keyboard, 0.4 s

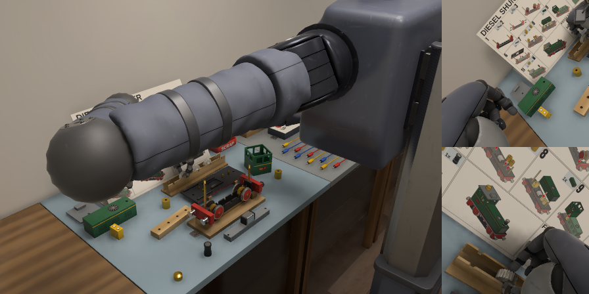R -116 723 1167, 0 100 0, -74 0 67, 8, tips 15 31 124, 16 64 125, 6 44 75, -10 40 66, -21 39 60. L -214 513 811, 0 100 0, 48 0 -88, 34, tips 15 -13 125, 15 -80 125, 6 -44 74, -10 -40 66, -21 -39 59. Base. Camera 774, 0 48 88, 100 0 0

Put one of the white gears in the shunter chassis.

R> x8 thumb 0 5 0 index 0 -5 0
